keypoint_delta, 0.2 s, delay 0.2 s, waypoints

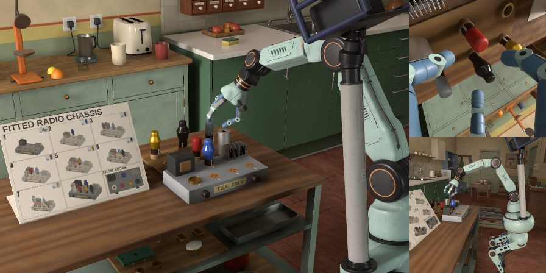R 43 673 1760, -55 83 10, -82 -56 14, 62, tips 0 -39 146, 34 19 146, -34 19 146. Base. Camera 854, 0 39 92, 100 0 0

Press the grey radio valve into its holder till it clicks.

R512501581529504530510515504t500500499i501500500m500501500 B500500500
